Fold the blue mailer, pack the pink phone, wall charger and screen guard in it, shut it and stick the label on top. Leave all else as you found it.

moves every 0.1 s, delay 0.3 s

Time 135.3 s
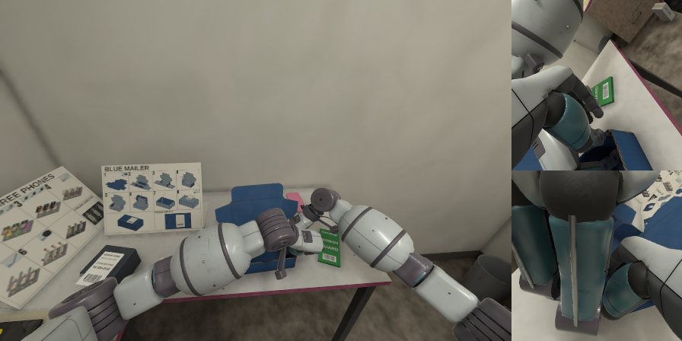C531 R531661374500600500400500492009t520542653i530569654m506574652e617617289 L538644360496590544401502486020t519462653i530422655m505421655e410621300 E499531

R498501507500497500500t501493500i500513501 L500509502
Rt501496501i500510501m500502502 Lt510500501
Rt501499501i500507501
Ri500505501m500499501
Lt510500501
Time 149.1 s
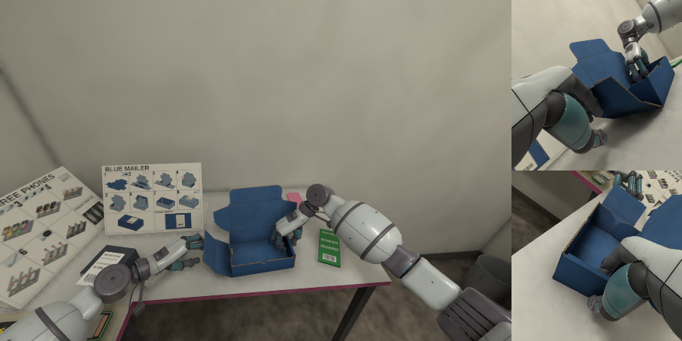C531 R529661378499600500401499485005t522544652i530569651m506570652e613616293 L449653361549572549449570449024t521464653i530419655m506420655e357624222 E499531

Rt500508498i500501501m500500501 L527496506t500511500i500483499m500489500
Rt500509498 L527497506t500500499i500493500m500501500e501500515
L524497506499500501500t500501500i500496501m500500499e490489521
L521499505498500502500t500502500i500497501m500498500e483482525
Rt500507498 L519498505498500502500t500507500i500493500m500492500e477474530
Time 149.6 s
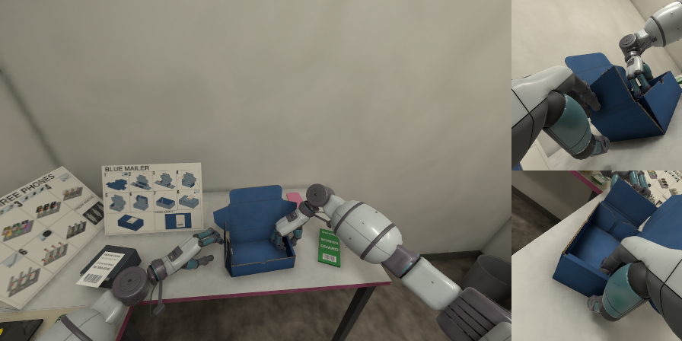C531 R529661378499600500401499485005t522544652i530569651m506570652e613616293 L464649363555563555455577455053t521477653i530401653m506406655e370637223 E499531

Rt500506498i500502501m500500501 L519499505497500502500t500506500e474467535
Rt500505499i500503502 L516499505497500503500i500496500e480471531
Rm500501502 L515499504e496490518
Rt500505499 L513500503498501502500i500502501e512512502
Rt500504499 L508501503i501503501e513516497
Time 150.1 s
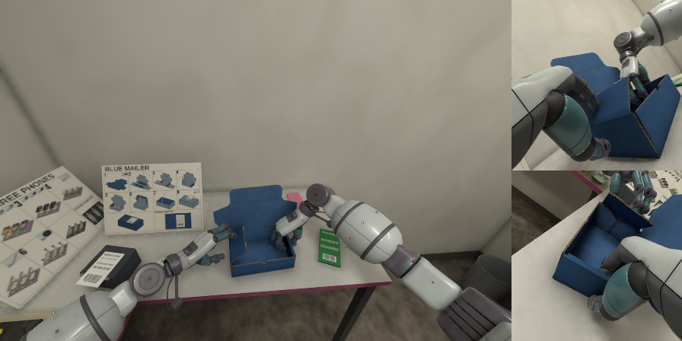C531 R530661378499600500401499485005t522544652i530569651m506570652e614616293 L473647365553567553453575453062t521481653i529396654m506402655e362627235 E499531

Rt500502499i500505502m500502501 Li501504501e507508498
Rt500501499 Li501504500
Rt499500500i500506503m500503502 Li501505500
Rt500502500m500502502 Li500501500m500501500
Rt500506499i500503502m500501502 L504502502499500501500t500496500i500503500m500504500
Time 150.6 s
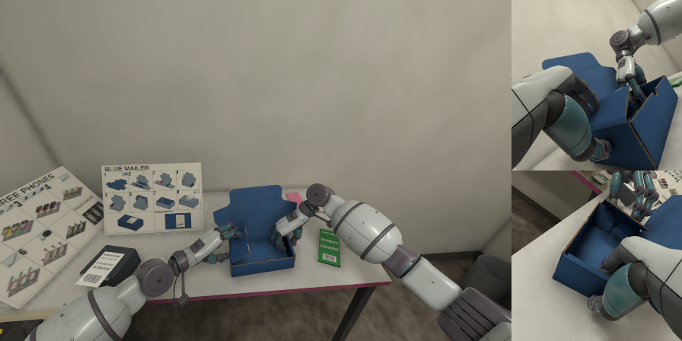C531 R529661378499600500401499485006t522543653i530569652m506570652e613616293 L476647365551569551451573452063t521482653i530397655m506401655e363627238 E499531

Rt500507498i500503501m500501501 L508502503497500502500i500506500m500505500
Rt500505498i500504501 L508504503494500506500t501500500i500509500m500505500
Rt500503499i500506502m500502501 L507506504491500509500t502499500i500502500m500501500
Rm500502502 L505507504491502510500t503494500i500502500m500501500
Rt500505499i500504502 L503507505492505509500
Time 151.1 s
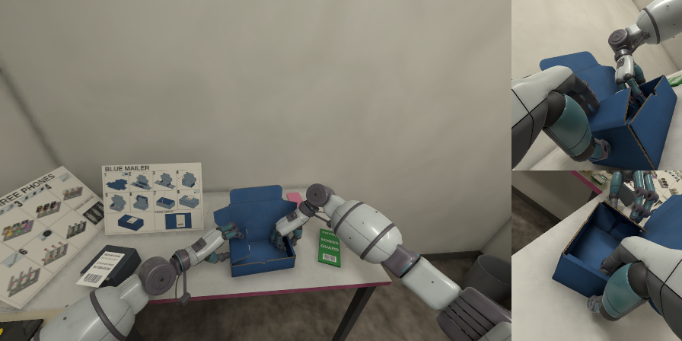C531 R530661378499600500401499485006t522543653i530568651m506570652e614616293 L478647366549572549449569449058t519482653i530401655m506406655e369633237 E499531

Rt500509498i500501501m500500501 L502506505493509507500
L503506505494512506500
Rt500508498i500502501 L502505504495514505500t501498500
Rt500506498m500501501 L502505504496514505500t500495499i500503499m500504499
Rt500505499i500503502 L501505504496514505500
